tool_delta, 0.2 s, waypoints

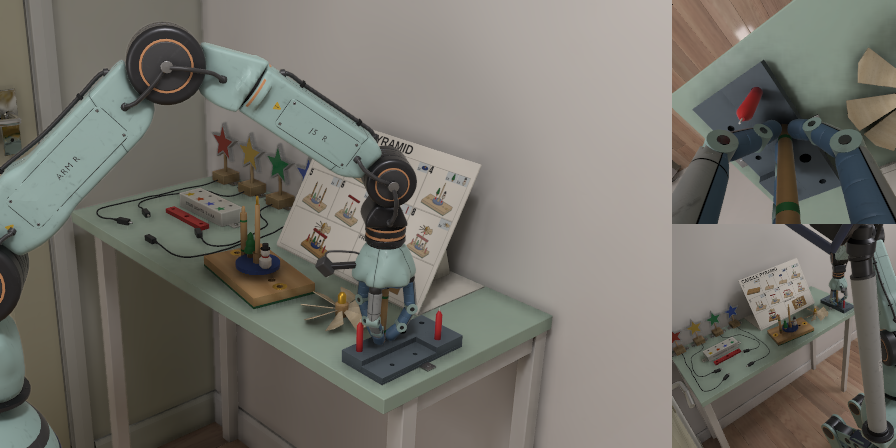R 82 687 1254, 0 100 0, 35 0 94, 9, tips 0 -11 147, 11 6 147, -11 6 147. Base. Camera 724, 1 38 93, 100 -2 0

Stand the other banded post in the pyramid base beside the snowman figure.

R500500500500500500491t500508496i491495496m506496496
